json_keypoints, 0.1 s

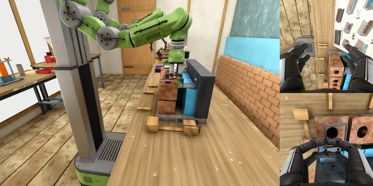R 519 -174 960, -1 10 -100, 1 99 10, 0, tips 18 -8 130, 18 7 131, -18 8 131, -18 -8 131. L 415 375 1047, 0 0 -100, 100 -1 0, 98, tips 18 57 146, 18 -57 146, -18 -56 147, -18 57 146. Base. Camera 464 -826 1167, -17 90 -40, 99 17 -3
{"right": {"points": [520.3, -185.7, 1079.0, 519.0, -183.7, 958.6, 519.3, -163.8, 960.6], "thumb": [18.2, -8.0, 130.2], "index": [18.4, 6.9, 130.8], "middle": [-18.4, 7.6, 130.6], "ring": [-18.4, -7.6, 130.5]}, "left": {"points": [415.5, 375.7, 1166.9, 474.3, 374.9, 1046.7, 356.0, 375.8, 1047.1], "thumb": [18.3, 57.4, 146.4], "index": [18.4, -56.9, 146.3], "middle": [-18.4, -56.2, 147.0], "ring": [-18.4, 57.3, 146.3]}, "base": [0.0, 0.0, 0.000]}

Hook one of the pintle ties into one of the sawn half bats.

{"right": {"points": [520.0, -186.8, 1074.5, 519.4, -184.0, 954.1, 519.8, -164.1, 956.3], "thumb": [18.2, -3.7, 127.7], "index": [18.4, -4.1, 123.8], "middle": [-18.4, -3.4, 123.6], "ring": [-18.4, 3.2, 124.5]}, "left": {"points": [415.5, 375.8, 1166.9, 474.2, 375.1, 1046.7, 355.9, 375.9, 1047.1], "thumb": [18.3, 57.3, 146.4], "index": [18.4, -57.0, 146.3], "middle": [-18.4, -56.5, 147.0], "ring": [-18.4, 57.4, 146.5]}, "base": [-0.2, 0.0, 0.000]}
